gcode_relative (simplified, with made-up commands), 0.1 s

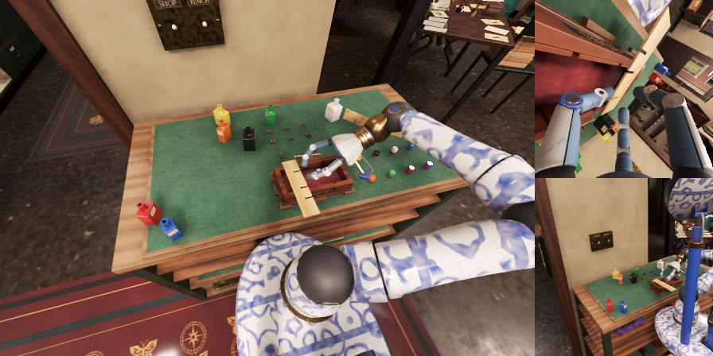R 331 -84 91, -2 82 -58, -1 58 82, 32, tips 0 -24 146, 21 12 146, -21 12 146. Base. Head -15 55. Camera 10 132 577, 55 -15 -82, -26 -97 0

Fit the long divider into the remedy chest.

G91 G1 X0.7 Y0.4 Z-4.1 A0.0 B0.0 C0.0 S32.8
